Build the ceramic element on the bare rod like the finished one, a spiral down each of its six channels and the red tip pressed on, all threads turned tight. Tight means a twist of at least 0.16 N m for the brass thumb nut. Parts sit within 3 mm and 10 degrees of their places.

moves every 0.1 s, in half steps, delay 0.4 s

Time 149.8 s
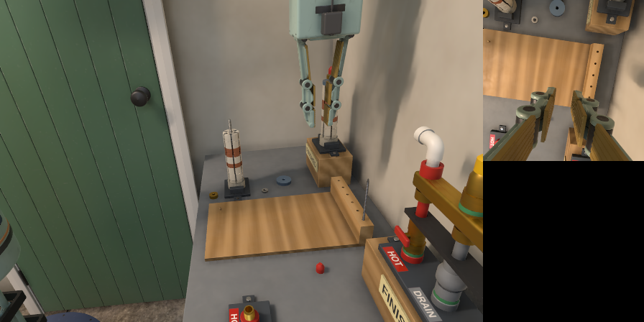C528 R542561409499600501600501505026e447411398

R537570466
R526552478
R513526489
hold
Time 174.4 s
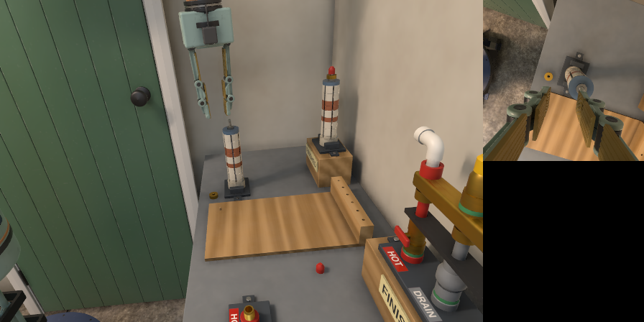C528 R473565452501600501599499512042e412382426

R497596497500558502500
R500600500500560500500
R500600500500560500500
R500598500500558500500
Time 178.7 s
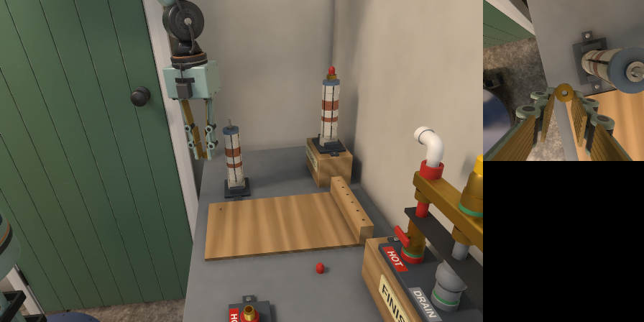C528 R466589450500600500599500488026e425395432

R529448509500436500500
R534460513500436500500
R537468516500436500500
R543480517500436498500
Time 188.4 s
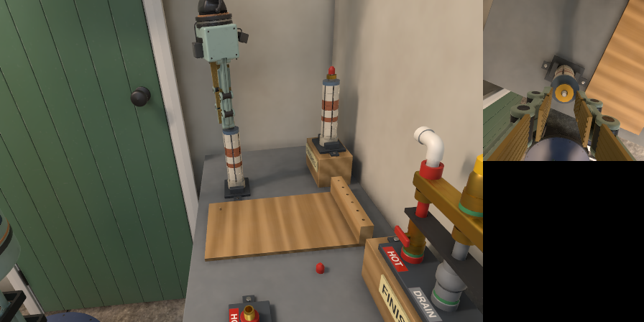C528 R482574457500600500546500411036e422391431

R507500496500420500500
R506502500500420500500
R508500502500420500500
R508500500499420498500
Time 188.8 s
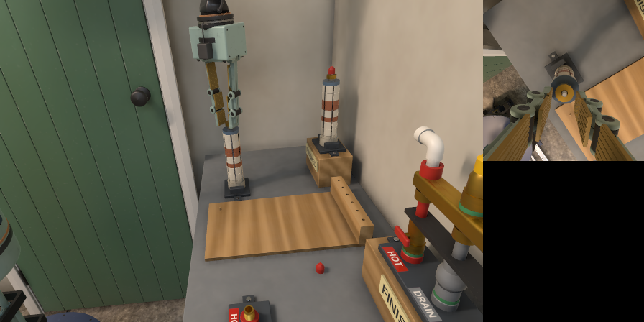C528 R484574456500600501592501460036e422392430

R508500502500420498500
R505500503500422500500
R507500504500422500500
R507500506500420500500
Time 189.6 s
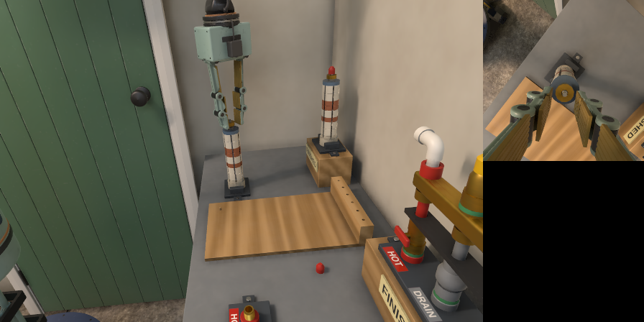C528 R487574457500600500573500568036e424393431

R502500507500434500500
R499502504500452500478
R500500502500474500500
hold
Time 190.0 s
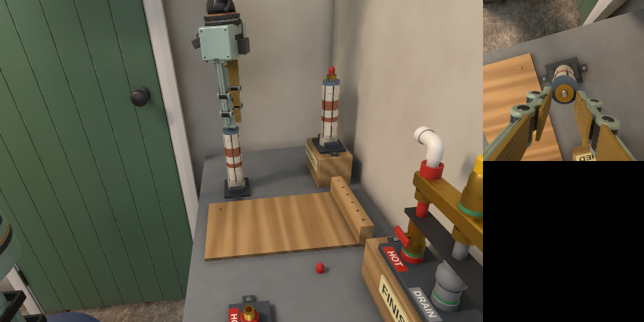C528 R488574458500600500520500598036e424394431

hold
hold
hold
R500500500500504500500
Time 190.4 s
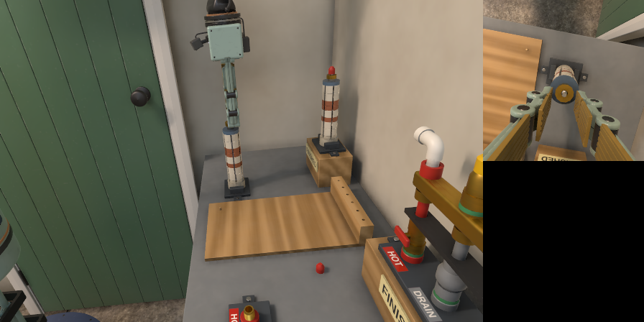C528 R488574459500600500489500599031e424394432

R500500498500520500500
R499500496500540500500
R500500494500560500500
R498500493500574500500
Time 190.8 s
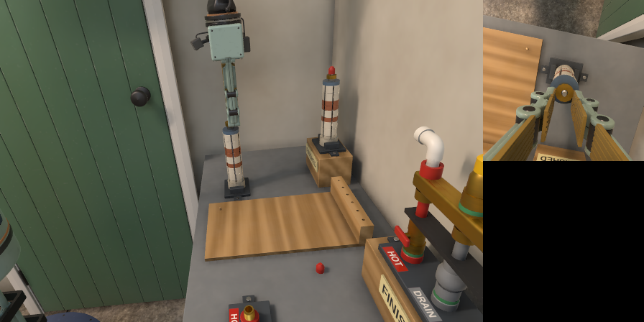C528 R488574459500600500490500599026e424394432

R498500493500578500500
R496500493500580500500
R495500495500580500500
R495500497500580500500
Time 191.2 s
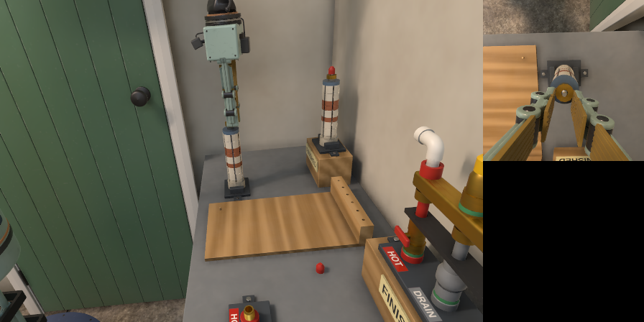C528 R488574458500600500526500597026e424394431

R493500496500580500500
R493500496500580500500
R492500498500580500500
R492500500500580500500
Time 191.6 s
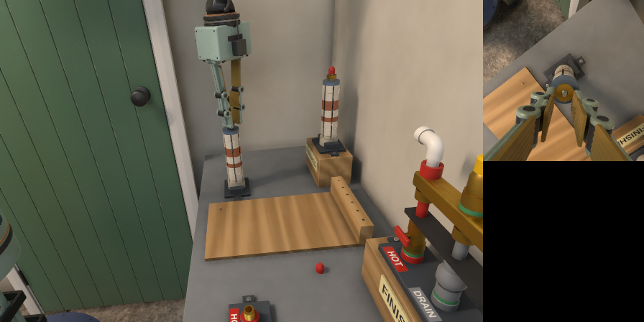C528 R487574456500600500582500558026e424393430

R494500500500580500500
R493500502500580500500
R493500502500580500500
R495500505500578500500
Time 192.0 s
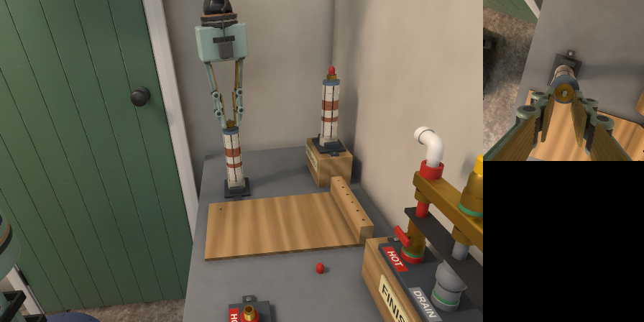C528 R485574456500600500600500507026e423392430

R495500505500578500500
R497500505500578500500
R497500505502578500500
R498500508502576500500
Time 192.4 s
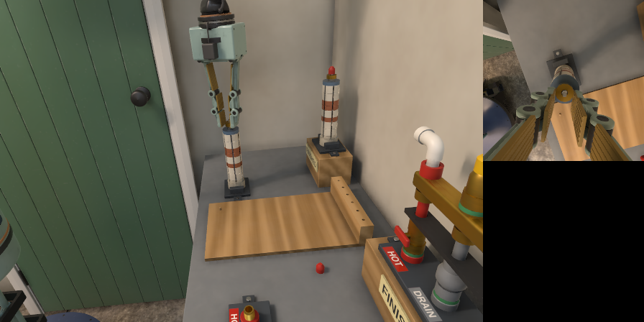C528 R483574456500600500585500448026e422392431

R498500508500576500500
R500500508500578500500
R500500506502578500500
R502500507502578500500
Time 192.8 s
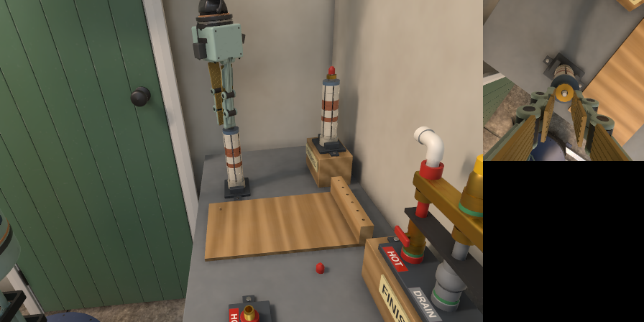C528 R482574457500600500541500409026e422392431

R502500507500578500500
R504500507500576500500
R505500505500576500500
R505500505500578498500
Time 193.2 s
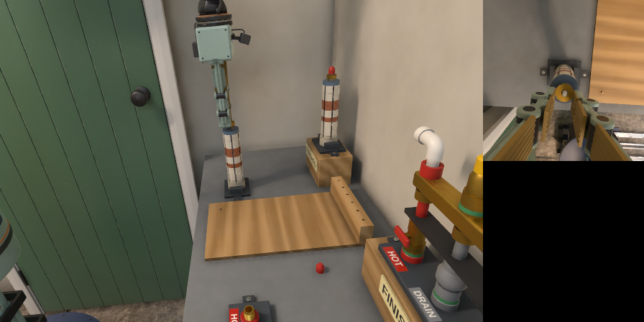C528 R482574459500600500482500402026e421392432

R507500504500578498500
R507500504500578500500
R508500502500578500500
R508500500500578498500
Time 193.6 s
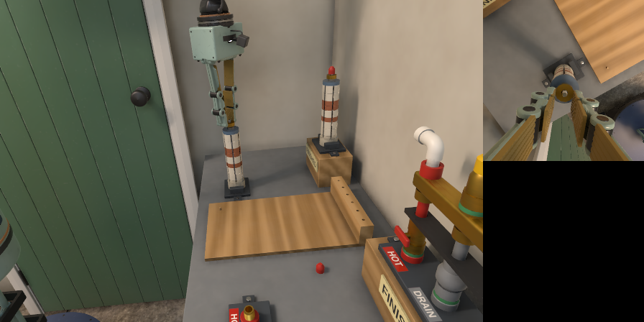C528 R483574460500600500430500429026e422392433

R508500500500580498500
R509500498500580500500
R507500498500580500500
R507500496500580498500
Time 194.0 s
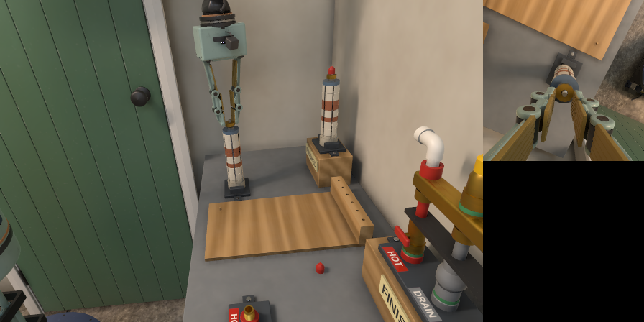C528 R485574461500600500401500489026e422393433

R507500496500580500500
R505500495500570500500
R503500495498554500500
R503500497498532500500
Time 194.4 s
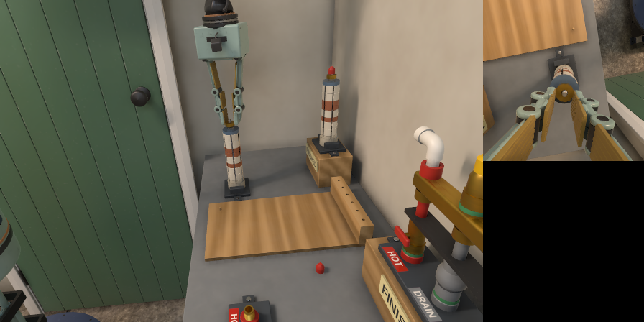C528 R486574461500600500413500549026e423394433

R500500498500512500500
hold
hold
R500500500498500500510
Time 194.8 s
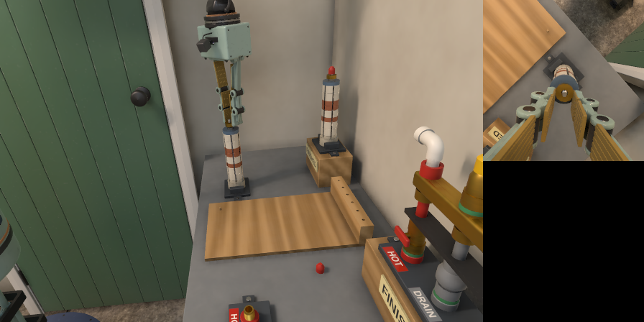C528 R487574460500600500439500579026e424394432

hold
R500500500500500500500
hold
R500500500500494500500
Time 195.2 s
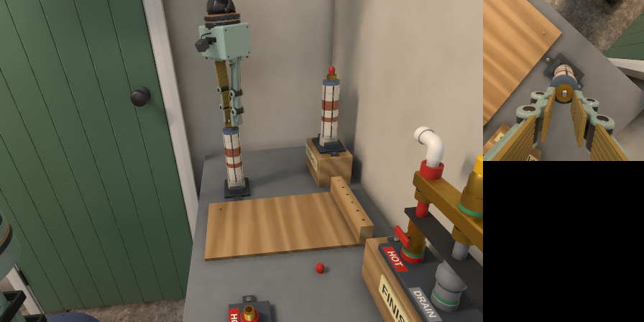C528 R487574460500600500441500581026e424394433

R498500501500476500500
R497500503500456500500
R495500505500438500500
R495500505500424500500
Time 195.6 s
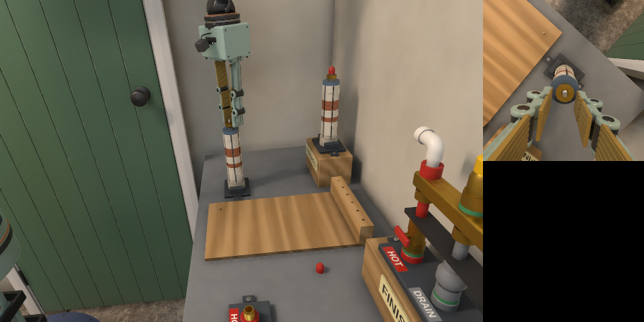C528 R487574460500600500440500580036e424394433

R493500502500420500500
R491500502500420500500
R491500502500420500500
R494500500500420500500
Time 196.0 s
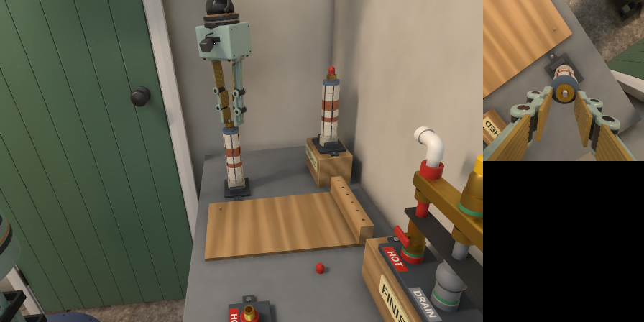C528 R486574461500600500415500553036e423394433

R494500499500420500500
R492500498500420500500
R493498496500422500500
R495500497500422500500
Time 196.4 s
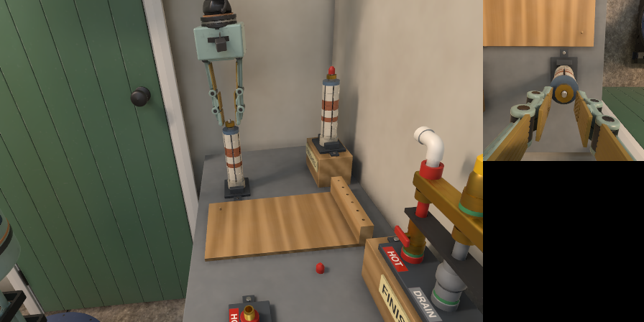C528 R484574461500600500401500485036e422393433

R495500495500422502500
R495500495500424502500
R496500493500424500500
R498502493500422500500
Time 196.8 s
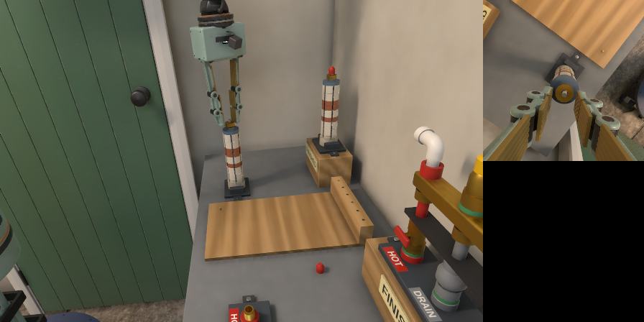C528 R483574461501600500422501437036e421392433

R500500492500422500500
R500500492500424500500
R500500492500424500500
R502500492500422500500
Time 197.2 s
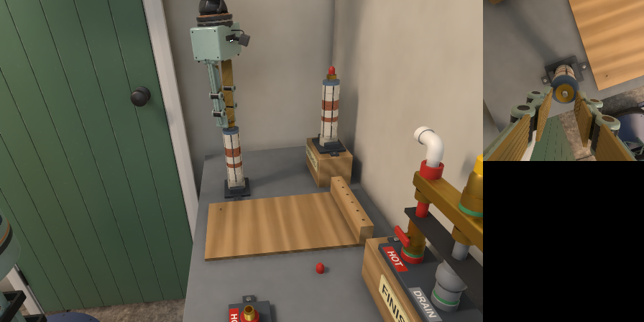C528 R482574459500600500479500402036e421392432

R504500493500422500500
R504500493500424500500
R505500495500424500500
R505500495498422500500
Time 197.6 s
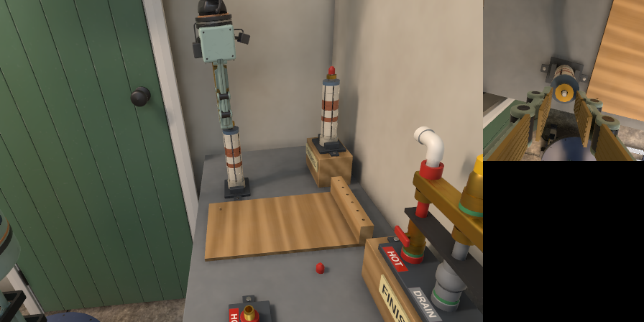C528 R482574458500600501531501405036e422392431

R505500497498422500500
R507502498500420500500
R509500498500420500500
R508500500500420500500
